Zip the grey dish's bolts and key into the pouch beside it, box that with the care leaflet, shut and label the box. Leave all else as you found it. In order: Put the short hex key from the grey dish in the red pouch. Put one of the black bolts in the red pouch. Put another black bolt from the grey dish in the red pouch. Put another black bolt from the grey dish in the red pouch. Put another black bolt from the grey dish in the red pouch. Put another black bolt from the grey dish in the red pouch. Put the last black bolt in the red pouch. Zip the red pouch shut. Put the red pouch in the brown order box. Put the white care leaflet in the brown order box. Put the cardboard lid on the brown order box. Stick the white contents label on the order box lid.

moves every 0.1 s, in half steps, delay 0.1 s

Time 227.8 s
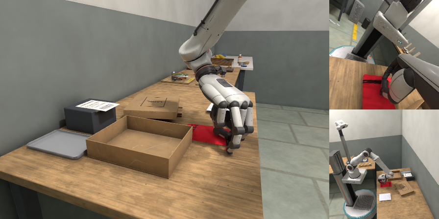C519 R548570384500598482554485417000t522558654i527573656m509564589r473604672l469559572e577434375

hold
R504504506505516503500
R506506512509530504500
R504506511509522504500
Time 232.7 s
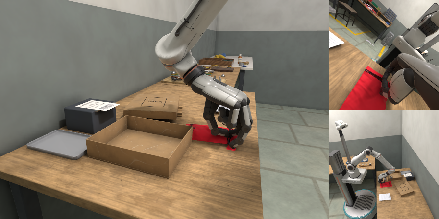C519 R548569386513599488591484462000t522558654i527573656m509564589r482579672l469559572e568435365

Rr500506501
hold
hold
Rr500504501
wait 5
R504506500502504501500
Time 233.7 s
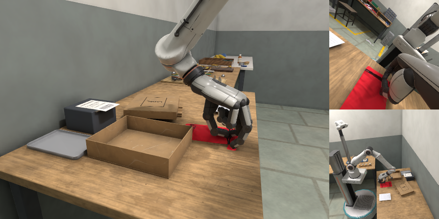C519 R548569387513599489591484462000t522558654i527573656m509564589r482582671l469559572e568436365

R506508501503512504500
R507508503505518504500
R507510503505520504500
R505510503503516504500
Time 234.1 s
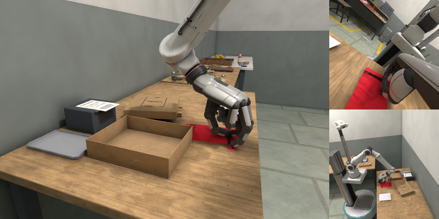C519 R548569387509599488586487451000t522558654i527573656m509564589r482584671l469559572e571434367

R502510501504508502500
hold
R500510500
hold
Rr500506501
hold
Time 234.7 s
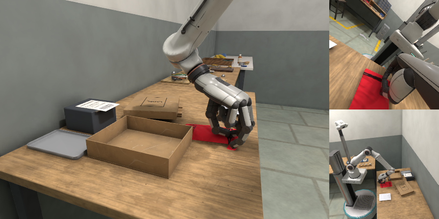C519 R549569387507599488585487449000t522558654i527573656m509564589r482585671l469559572e571434367

hold
hold
hold
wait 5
R504508502504504502500
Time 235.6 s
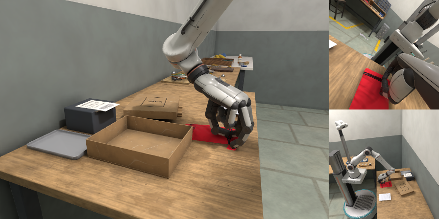C519 R548569387507599488585488448000t522558654i527573656m509564589r482587670l469559572e571434367

R505508503505512503500
R505510503505518503500
R505510504505520503500
R505510504505514503500
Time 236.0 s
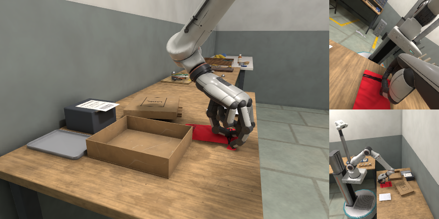C519 R549569388504599489579490439000t522558654i527573656m509564589r482590671l469559572e573433369

R503512504505508503500
Rr500500502
hold
hold
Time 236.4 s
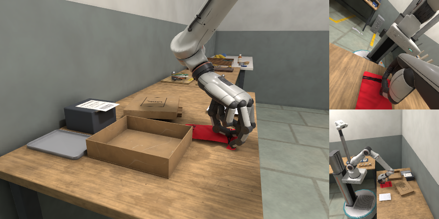C519 R549569388503599489577491437000t522558654i527573656m509564589r482590671l469559572e574432369

Rr500510500
Rr501508499
Rr501509499
Rr500506503
Rr500502503
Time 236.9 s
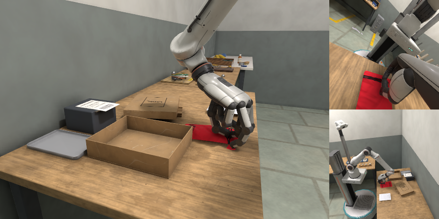C519 R549570388503599490576491436000t522558654i527573656m509564589r483595668l469559572e574433369

Rr500501503
Rr500502503
hold
hold
R502508501503502499500r500504503
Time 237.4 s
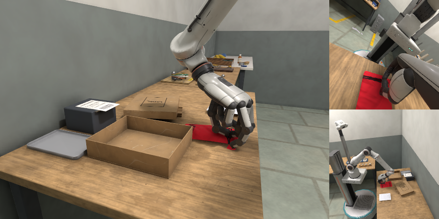C519 R549570388503599490577491436000t522558654i527573656m509564589r483593669l469559572e574432369

R503510504503510499500
R505512504504516500500
R504512506504518500500
R502512505504514500500r500502503
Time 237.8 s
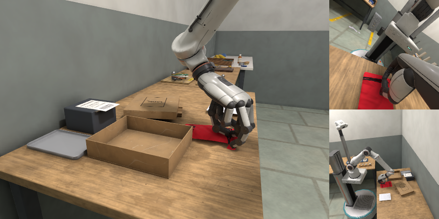C519 R549569388502599489571491431000t522558654i527573656m509564589r483596670l469559572e576433371

hold
hold
R500516500504500500500
R501518503501500503500
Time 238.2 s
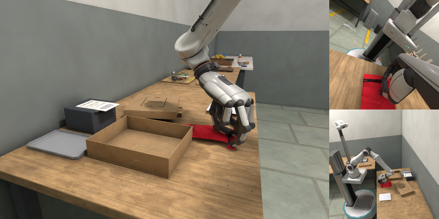C519 R549569389501599488569491428000t522558654i527573656m509564589r483597671l469559572e576433372

R501518503500500504500r499501503
R501518503499500506500r499500503
Rr499498503
hold
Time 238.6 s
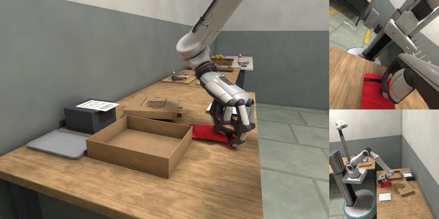C519 R549570389497599483570490429000t522558654i527573656m509564589r482596671l469559572e577433373

R500516500506502501500r501499502
Rr502501503
Rr502502503
Rr501512501
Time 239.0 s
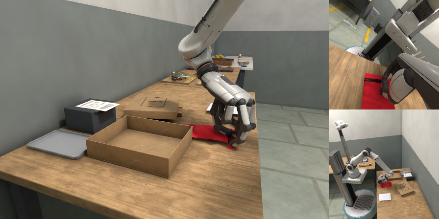C519 R549570389496598483570490429000t522558654i527573656m509564589r482596672l469559572e577433374

Rr500511500
Rr498510500
Rr497514502
Rr496514503
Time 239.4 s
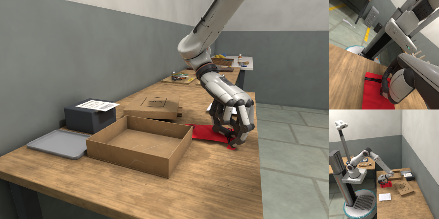C519 R549570389496599484569491428000t522558654i527573656m509564589r482600669l469559572e577433374

Rr496513503
Rr498509503
Rr500505503
Rr502500503
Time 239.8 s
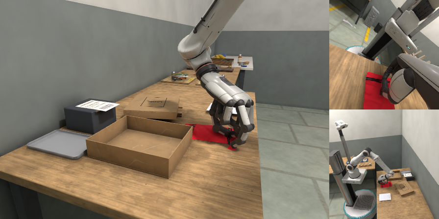C519 R549570390496599484569491428000t522558654i527573656m509564589r480603669l469559572e577433374

Rr504497503
Rr504495502
Rr504495502
Rr502497502
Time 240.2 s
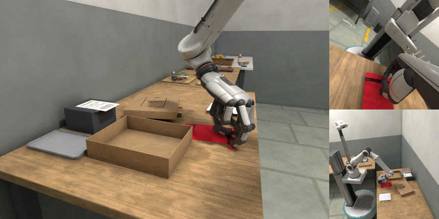C519 R549570389496599483569490429000t522558654i527573656m509564589r483599670l469559572e577433373

R501514503r500499503
R502516505507506499500r498502503
R501516507507510499500r496505503
R501518507506512501500r495508503
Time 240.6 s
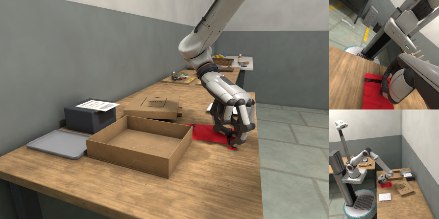C519 R549570390496599483567490426000t522558654i527573656m509564589r481601672l469559572e578433374

R500518504508514502500r496509503
R499518502509510500500
Rr501505502
Rr503503502
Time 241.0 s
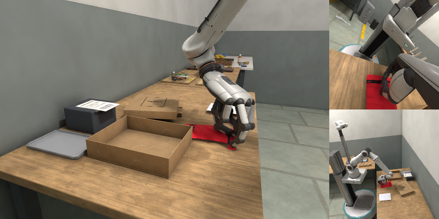C519 R550570391495599484563491423000t522558654i527573656m509564589r479605672l469559572e579433375

Rr505500502
Rr506496502
Rr505493502
Rr503492502
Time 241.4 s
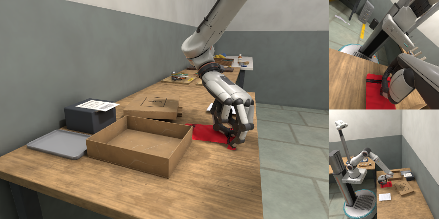C519 R549570390495598483562490423000t522558654i527573656m509564589r484605672l469559572e579433375

Rr500492502
Rr502504501
Rr503510501
Rr504512500
